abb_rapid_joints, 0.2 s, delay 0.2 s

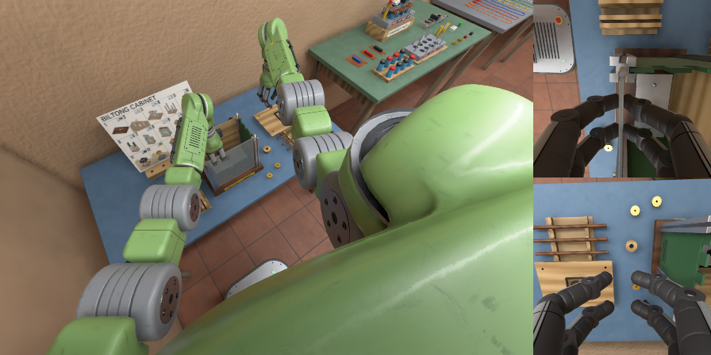R joints 23 55 19 21 141 117 27, 651 -441 1056, 0 0 -100, -2 100 0, 19, tips 18 -18 147, 18 18 146, -18 17 147, -18 -17 147. L joints -33 46 13 34 142 115 -5, 575 -129 986, -2 0 -100, 100 -1 -2, 0, tips 19 5 145, 18 -8 146, -18 -7 145, -18 6 145. Torso joints 842. Base. Camera 91 -39 1670, 39 -26 -88, -56 -83 0
T_ROB_R: MoveAbsJ [23.0,54.6,19.5,21.2,140.6,116.9,26.6], vmax, fine, tool0;
T_ROB_R: g_MoveTo 19.4;
T_ROB_R: Set_thumb [18.3,-17.7,146.5];
T_ROB_R: Set_index [18.4,17.7,146.3];
T_ROB_R: Set_middle [-18.4,17.4,146.5];
T_ROB_R: Set_ring [-18.4,-17.3,146.6];
T_ROB_L: MoveAbsJ [-33.3,46.4,13.3,33.6,142.3,115.3,-5.4], vmax, fine, tool0;
T_ROB_L: g_MoveTo 0.0;
T_ROB_L: Set_thumb [18.5,5.3,145.2];
T_ROB_L: Set_index [18.4,-7.8,145.5];
T_ROB_L: Set_middle [-18.4,-7.4,145.4];
T_ROB_L: Set_ring [-18.4,5.9,145.5];
Set_torso [842.2];
Set_base [0.0,0.0,0.0];

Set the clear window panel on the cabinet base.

T_ROB_R: MoveAbsJ [23.0,55.1,18.8,21.0,140.8,116.5,26.8], vmax, fine, tool0;
T_ROB_R: g_MoveTo 19.3;
T_ROB_R: Set_thumb [18.3,-17.8,146.5];
T_ROB_R: Set_index [18.4,17.8,146.3];
T_ROB_R: Set_middle [-18.4,17.9,146.5];
T_ROB_L: MoveAbsJ [-33.1,46.9,11.7,33.3,143.8,112.9,-4.3], vmax, fine, tool0;
T_ROB_L: Set_thumb [18.5,-26.7,122.2];
T_ROB_L: Set_index [18.4,38.8,105.0];
T_ROB_L: Set_middle [-18.4,38.6,104.5];
T_ROB_L: Set_ring [-18.4,-39.1,104.5];
